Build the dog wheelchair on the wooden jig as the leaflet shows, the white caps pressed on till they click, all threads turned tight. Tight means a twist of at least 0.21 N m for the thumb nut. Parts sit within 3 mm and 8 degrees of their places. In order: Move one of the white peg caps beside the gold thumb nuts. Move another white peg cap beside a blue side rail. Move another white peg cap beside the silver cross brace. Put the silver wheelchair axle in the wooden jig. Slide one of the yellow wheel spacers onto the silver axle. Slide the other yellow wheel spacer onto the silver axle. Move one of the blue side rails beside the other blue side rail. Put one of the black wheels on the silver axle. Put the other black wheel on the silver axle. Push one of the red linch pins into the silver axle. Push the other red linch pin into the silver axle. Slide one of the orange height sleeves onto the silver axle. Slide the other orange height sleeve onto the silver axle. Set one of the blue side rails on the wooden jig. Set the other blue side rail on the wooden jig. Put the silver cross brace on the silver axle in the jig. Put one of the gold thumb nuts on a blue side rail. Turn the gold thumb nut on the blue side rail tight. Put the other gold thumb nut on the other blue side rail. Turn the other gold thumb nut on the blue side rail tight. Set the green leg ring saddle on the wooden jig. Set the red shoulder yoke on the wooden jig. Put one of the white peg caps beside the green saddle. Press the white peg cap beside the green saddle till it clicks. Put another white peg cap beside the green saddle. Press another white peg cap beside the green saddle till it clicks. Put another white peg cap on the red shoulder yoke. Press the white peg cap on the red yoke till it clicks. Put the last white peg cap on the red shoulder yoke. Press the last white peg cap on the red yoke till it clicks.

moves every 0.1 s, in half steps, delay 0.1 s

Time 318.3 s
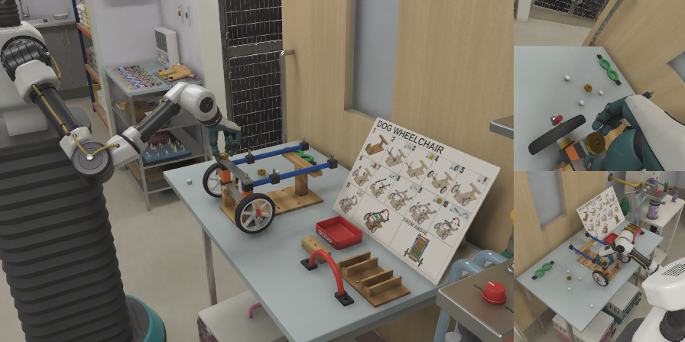C525 R469647585500600499548501588035t515521624i524572625m506572625r490541563l479539557e390627534

R501494502503394501500t500505500i500495500m500495500l500500502
R499496503502404499500t500505500
R497496504500444500500t500504500i500496500m500496500
R496496502500492500500i500499500m500499500
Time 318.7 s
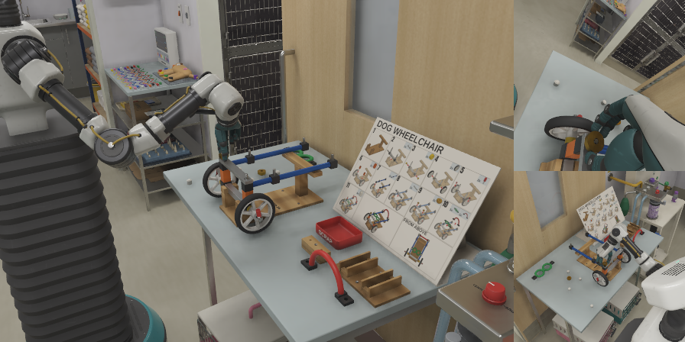C525 R469647586500600500482500598027t515526624i524568625m506567625r490541566l479539559e402622545

R496496500500540500500t500507498i500497499m500498499r500500498l500501498
R496496497499574498500t500509498m500498499r500500497l501500497
R496496500499594498500t501510498i499494499m500496499l501501497
R496496502500604500500t502509498i499493499m500496499r500500497l501501498
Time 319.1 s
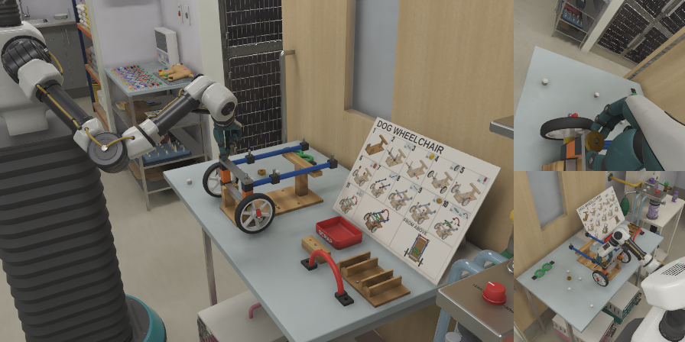C525 R469647585500600499522501598022t514529624i524567625m506565625r490541563l479539557e396624537

R497498504500608500500t503509498i499492498m500495498r500500497l501501498
R498498505500610500500t504510498l500500498
R498496505499610498500t504509498i499494498m500497499r500500497l500500498
R498496505499608498500l500500498
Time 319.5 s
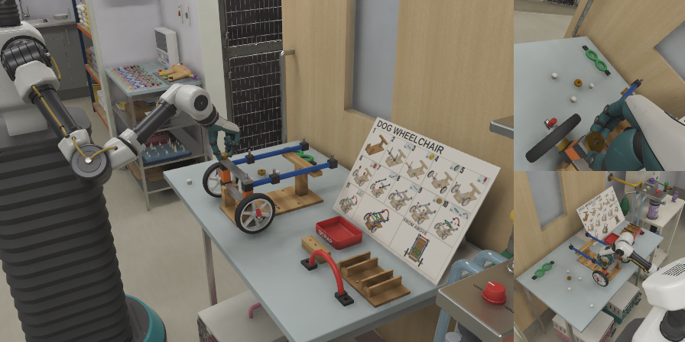C525 R469647585499600500577501564021t513528624i524565625m506564624r490541561l479540555e388629535

R500498504499606498500t505508498i499496499m500498500r500501497l500501498
R500498504499606498500l500501498
R499498503498608501500t504507498m500499499r500501498
R497498504498612501500l500501499
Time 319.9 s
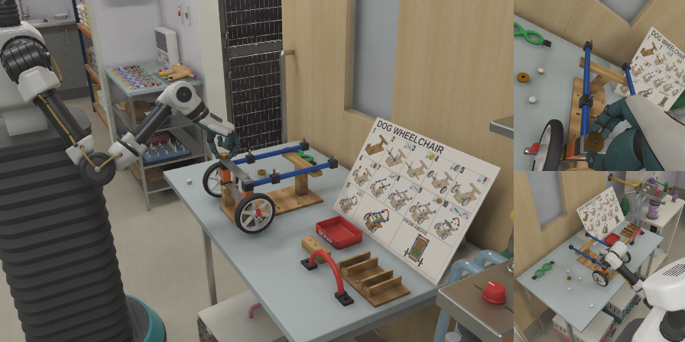C525 R469647585500600501600500495022t514528624i524566625m506564625r490541558l478541552e382642558

R497498504498614501500r499501499
R500496504498606501500t504509498i499495499m500498500
R500496504496584502500t503507499i499496499
R499496503496538502500t501502500i500499500m500499500r501500500
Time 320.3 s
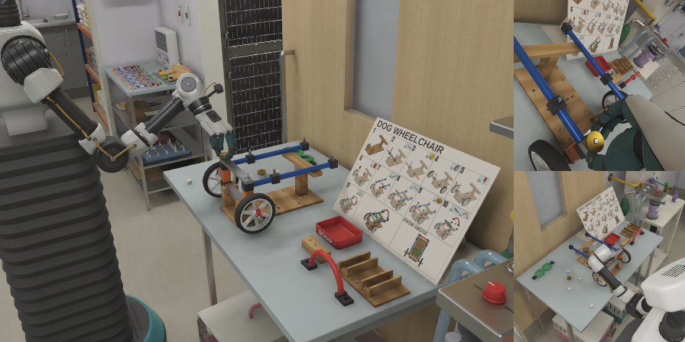C525 R469647585500600501571500429022t514528624i524565625m506564624r490542557l478542551e385641583

R499496503498490501500t500499500i500502500m500502500
R498498501500446500500t501497500i500504500m500504500
R498498501500418500500t501496500i500505500m500505500
R496498502498398501500i500504500
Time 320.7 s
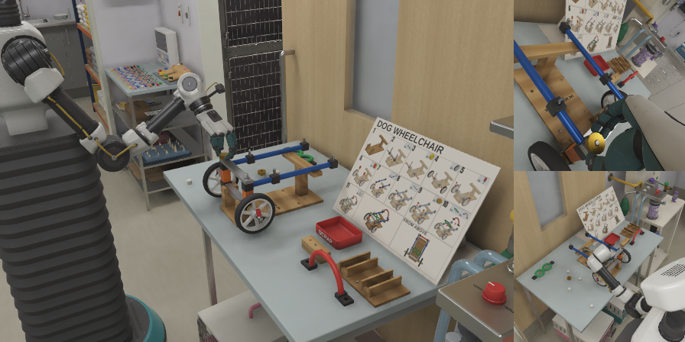C525 R469647585500600500579500439027t514525624i524568625m506566625r491542557l478542551e385641584

R496496502500390500500
R496496502500388500500
R496496502500392500500
R497496504500392500500i500501500m500502500r500498503l500499501
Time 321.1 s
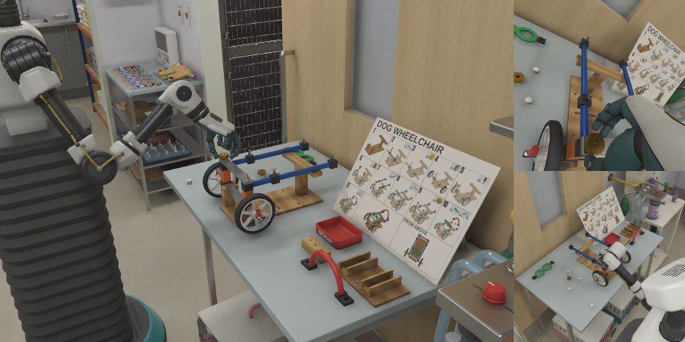C525 R469647585500600499598500518032t515523624i524571625m506569624r491542557l478542551e383641554

R497496504501394502500t500499500r499498506l501497503
R496496502501392502500m500503501l501497505
R498496501503392501500l500499505
R500496500503390501500r500500502l500500504
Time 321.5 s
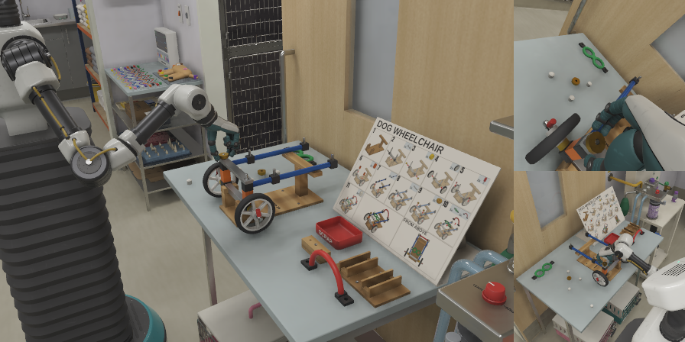C525 R469647585500600498567501574035t515522624i524572625m506571625r490540562l479539555e387631537

R501494502503390501500t500501500i500499500m500499500r500500504l500500503
R501494502503394501500t500505500i500495500m500495500
R499496503502400499500l500500502
R497496504500434500500t500504500i500495500m500495500
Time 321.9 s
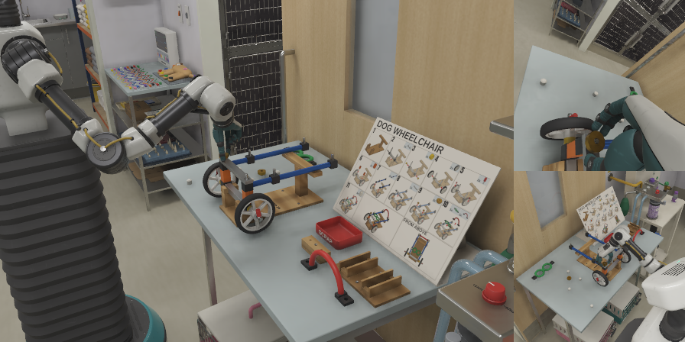C525 R469647585500600500499500600030t515524624i524569625m506569625r490540566l479539559e398623540

R497496504500480500500t501500500i500499500m500499500
R497496499500532500500t501505499i500498499m500498499r500500499l501500499
R496496497500568500500t501510498i499496499m500496499r500500497l501500497
R495498498500592500500t501513497i499494499m500495498
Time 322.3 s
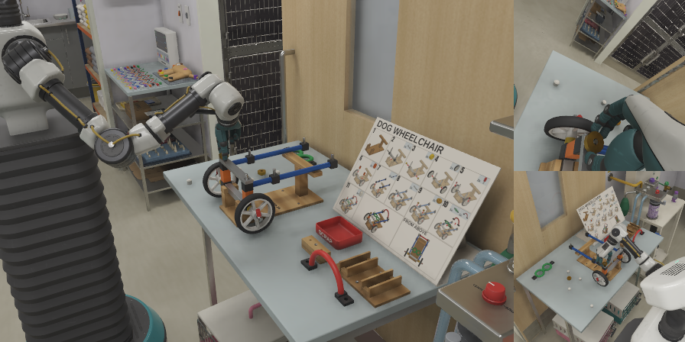C525 R469647585500600500501500600023t515528624i524567625m506565625r490540565l479539559e399623541

R496498502500602500500t501510498i499494499r500500497l501500497
R497496504499610498500t502510497i499492498m500495498r500500497l501500497
R498496505499612498500r500500497
R498498505499610498500t503511497m500495498r500500497l500500498
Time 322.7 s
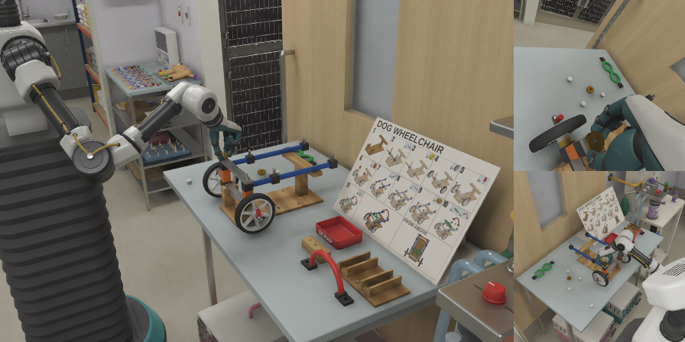C525 R469647585500600500568501573021t514529624i524566625m506564624r490540561l479539555e388629535

R500496504500608500500m500495499r500500497l500500498
R499496503500608500500
R499496503499608498500r500501497l500501498
R499496503497608499500
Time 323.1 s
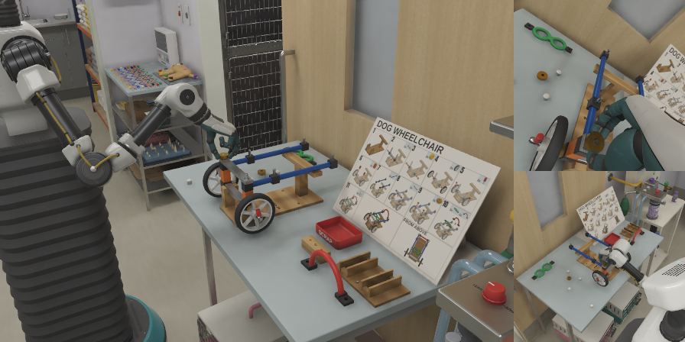C525 R469647585500600501599500517021t514528624i524565625m506563625r490540559l479539553e383639550

R499496503498610501500
R500496504498614501500t505511498i499495499m499497499r500501499l500501499
R500496504498608501500t505510498
R500496504496594502500t506510498i499496499m500498499r499501499l500501499
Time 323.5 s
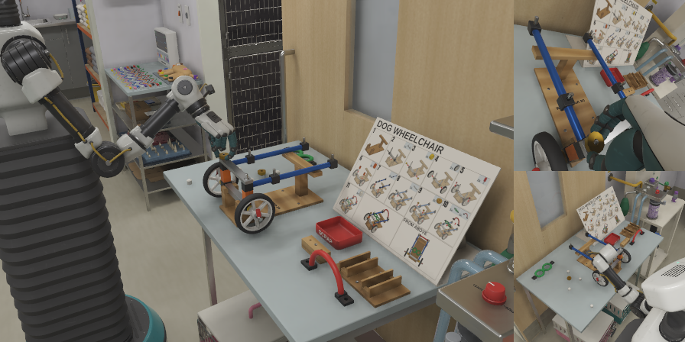C525 R469647585500600501578501437021t513527624i523564625m506563625r490541557l478541551e384642582

R499496503496560502500t506509498i500497499r499501499
Rt507508498m500499499r499502499
Rt507507499i500498499r500501500
Ri499498500r500501501l500500501
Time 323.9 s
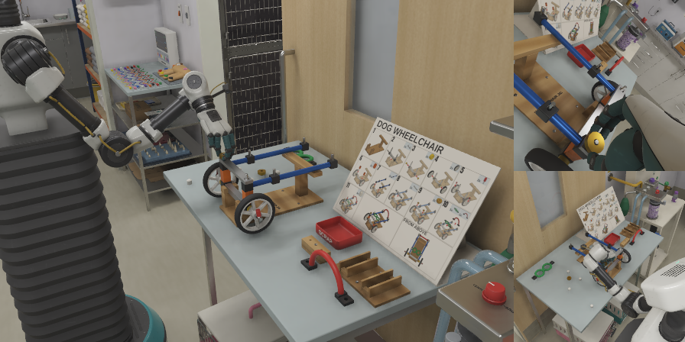C525 R469647585500600500559500419022t512527624i524564625m506564625r490542556l478541551e387639587

Rt508509498i499497499m500498499
R502496504500494500500t504505500i500498500m500499500
R502496504500484500500t499500500i501500500m500500501r500500499l500500499
R502496504500462500500t500498500i500502500m500503500
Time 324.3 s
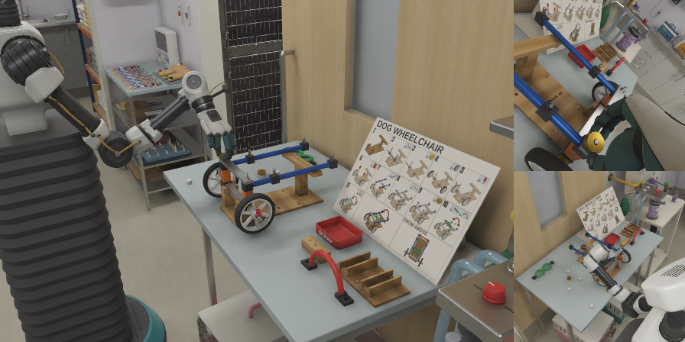C525 R469647585500600500561500421023t512527624i524565625m506564625r490543557l478541552e387639587

R499498503500434500500t500496500i500504500m500505500
R498498501500410500500t502495500i500506500m500507500r500499502l500500501
R497496499500394500500t502496500i500505500r500498504l500500503
R496494502500388500500t502498500r500499503l501497504
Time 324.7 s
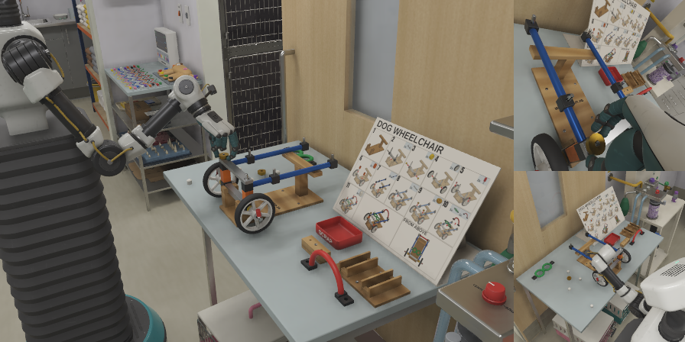C525 R469647585500600500591500459032t513522624i524569625m506570625r490542557l478541551e383643579

R496496502500388500500t502500500r500499506l501498505
R497496504500392500500i500501500l501499503
R497496504503394501500r500499504l501500502
R497496504503394501500m500501500r500500502l500500502
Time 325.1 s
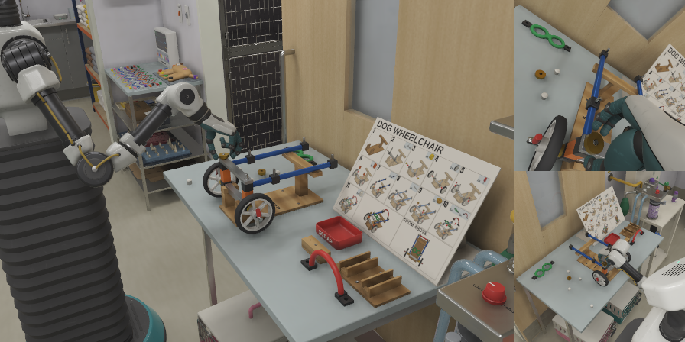C525 R469647585500600499594500533035t515521624i524571625m506571625r490540563l478539556e383640551

R496496502503390501500r500500502l500500502
R498496501503390501500r500500502
R501496502503388501500l501500502
R501496502502390499500
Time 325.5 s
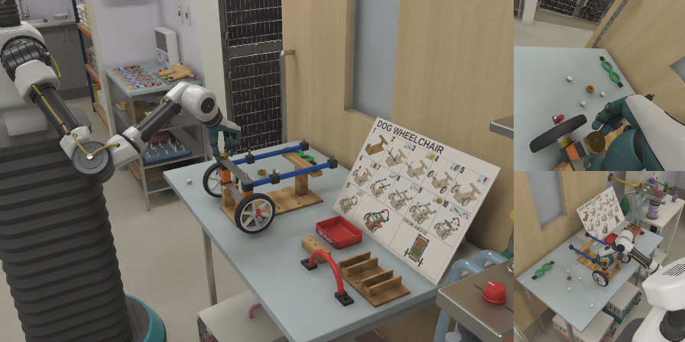C525 R469647585500600499545501589036t515521624i524572625m506572625r490540566l478539558e390627534

R499494503502396499500
R499494503500404500500
R497496504500436500500
R497496504
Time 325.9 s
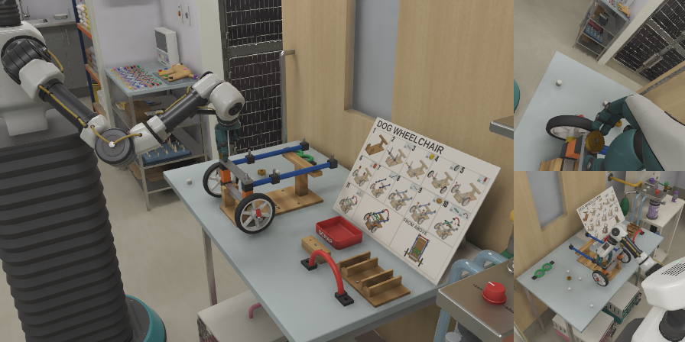C525 R469647586500600500474500597036t515521624i524572625m506572625r490540566l479539560e404621548

R497496499500496500500
hold
hold
R496496500t500505500i500496500m500495500
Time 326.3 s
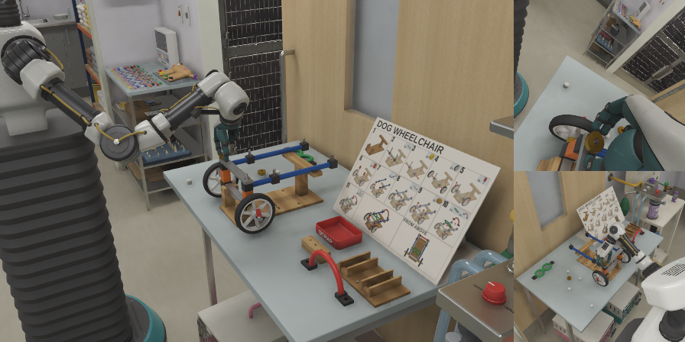C525 R469647585500600500472500596036t515521624i524572625m506572625r490540566l479539560e405621549

hold
R496496500t500505500i500496500
R496496500500504500500t500504500i500496500m500495500
R496496500498526501500t500504500i500496500m500495500
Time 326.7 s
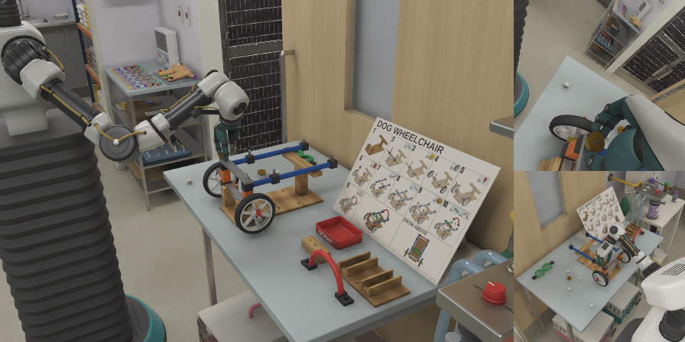C525 R469647585500600500473500596027t515526624i524568625m506568625r490540566l479539560e405621549

R497496499498552501500t500504500i500498500m500498500
R497496499499568498500t501507498i499498499m500498499
R496496500501570497500t503520493i498491497m500492496r500500497l500500498
R496496502502570499500t505531487i497484495m500485493
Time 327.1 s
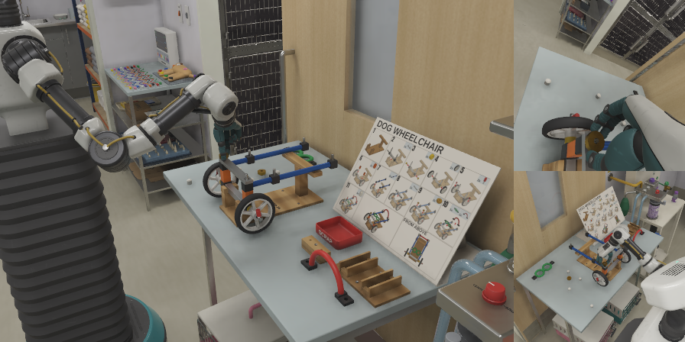C525 R469647585500600499508501600023t514529624i524567625m506566625r490540566l479539560e399623541

R496496502500566500500t507533485i497482494m499483492r500500497l501500497
R497494504500544500500t508533486i497482494m499482492r500500497l501500497
Rt509532486r500500497
Rt510532486m500482492r500500497l500500498
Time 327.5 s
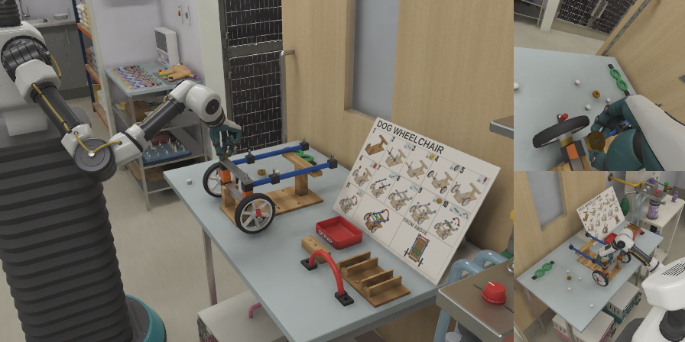C525 R469647585499600500543500590020t510531623i524565625m505565625r490540562l479539556e392625533

Rt511533485r500500497l500500498
hold
R498494501499512498500t512533485r500501497l500501498
R498494501499530498500
R496494502500534500500
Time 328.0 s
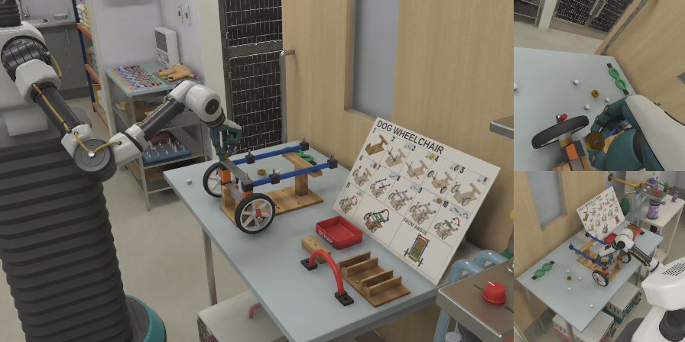C525 R469647585500600500545500589020t512531624i524565625m506565625r490540559l479540553e391625533

R497494504500522500500r500501499l500501498
hold
hold
Rt512534485r499501499l500501499
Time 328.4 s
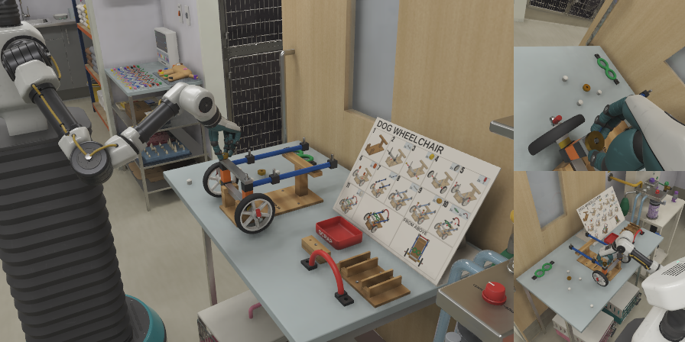C525 R469647585500600500558500581020t512530624i524565625m506565625r490541557l478541551e389627533

hold
hold
R498496501500522500500
R498496501500542500500
R496494502499554498500
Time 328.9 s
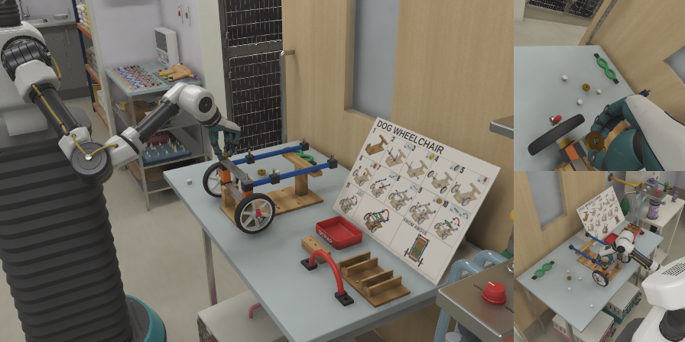C525 R469647585499600500562500579020t513530624i524565625m506565625r490542556l478542550e389627533

R497494504499550498500
R499494503500534500500t513534484i497482494r500501500
hold
hold
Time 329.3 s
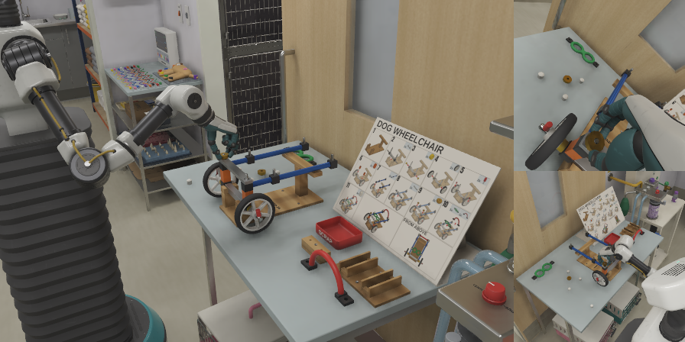C525 R469647585500600500583500556020t511530624i524565625m507565625r490542556l478542550e385633538

hold
R498496501499522498500t515534484
R498496501499538498500
R497496504500532500500
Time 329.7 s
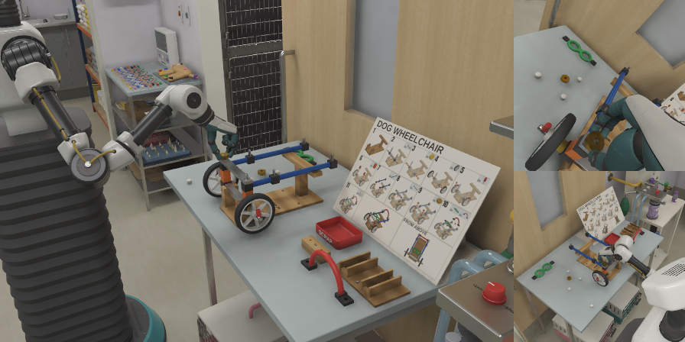C525 R469647585500600500586500552020t512530624i524565625m507565625r490543556l478542550e385634539

hold
Rt516535484i497482493
hold
hold
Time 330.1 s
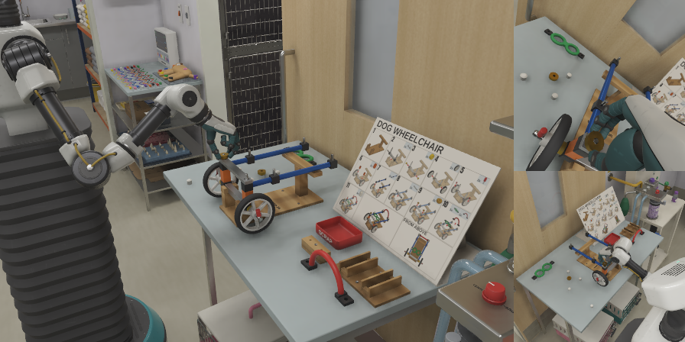C525 R469647585500600500592500540020t512530624i524565625m507565625r490543556l478542550e384636543

R499496503498522501500
R497496504498538501500t517535483
R496496506500532500500i495480493m499487494
R496496506500516500500
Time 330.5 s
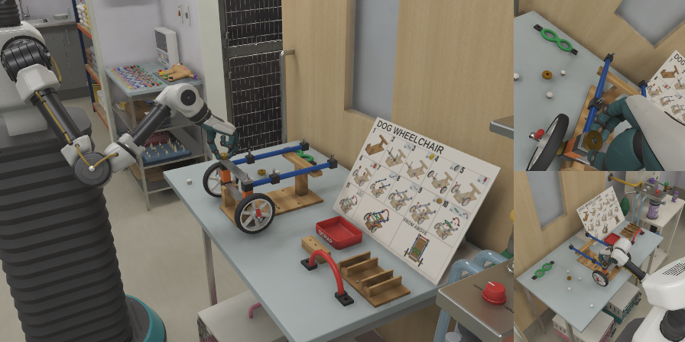C525 R469647585499600500596501529018t513530624i526566625m506561624r490543556l478542550e383638548

R499496503
Rt505533485
hold
R498492501t503527490i497485495m501491497
R498484501t502520493i498488496m501494498
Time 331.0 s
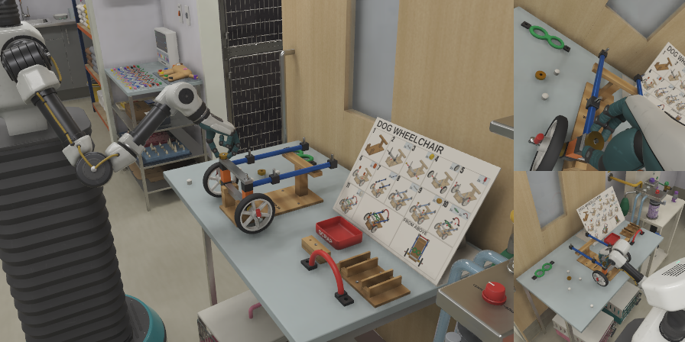C525 R468647585499600500597500524019t522530624i524565625m504562624r490543556l478542550e383639551

R501478502t500516495i498490497m501495498
R499472503t499513496i498492497m501496498
R497470504t499511497i498493498
R496468506t499509498m501496499
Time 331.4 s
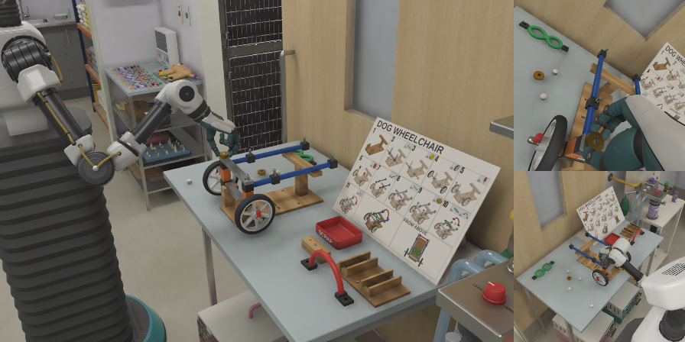C525 R469645584499600500597501523020t520530624i524566625m504564625r490543556l478542550e384639551

R497470508t499508498i499494498
Rt496504499i500499500
Rm501499500
Rt497497502i501501502m501498501r500497510l501497509
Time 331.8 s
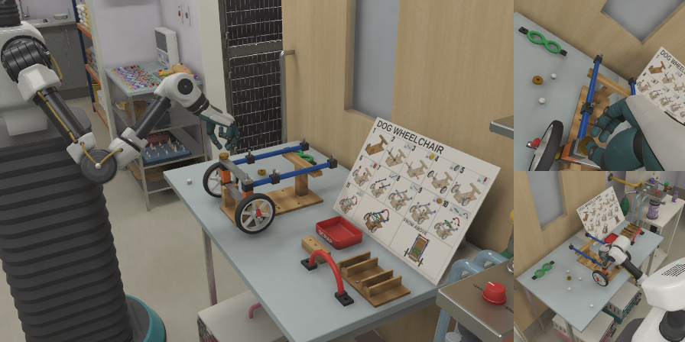C525 R469640586500600500597500523007t518538622i523560623m505560624r490543556l478542550e386638551

Rt498497502i501499501m501498501
Rt499498502i501498501m500497501
Rt499502501i500496500m500496500
Rt500504500i500496500m500495500
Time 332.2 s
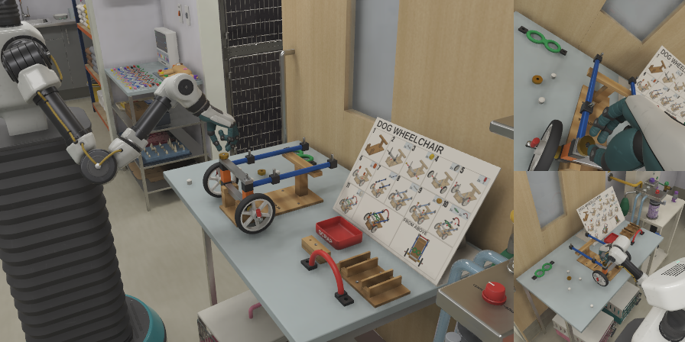C525 R469641585499600500597501523008t515536624i524560625m506558625r490540566l479539559e386638551

Rt500505500i500495500m500495500
R498496501500496500500t500492500i500507500m500509500
R496494502500486500500t500483500i500516500m500518500
R497492504499476498500t500483500
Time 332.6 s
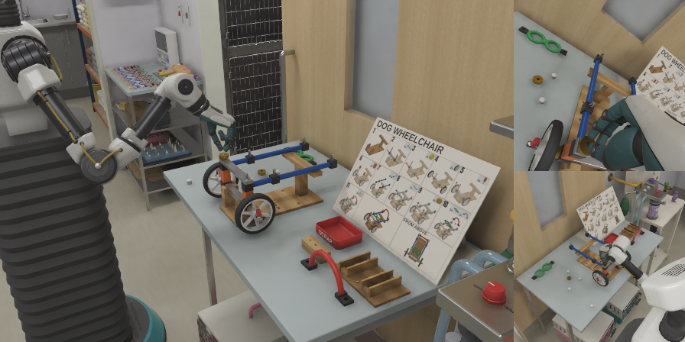C525 R469641585499600500597501525008t515536625i524559625m507558625r490540566l479539559e387637549

R497492504501472497500
R497492504501476497500
R496494502500484500500
R497496504500490500500
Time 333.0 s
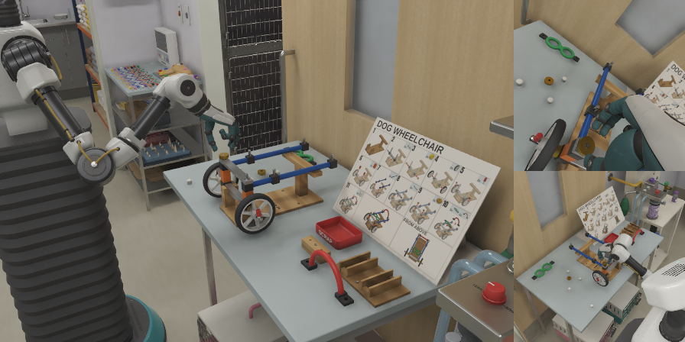C525 R469640585501600500592500539035t515522624i524572625m507572625r490540566l479539559e387634543

hold
hold
hold
R498508501
R500522500
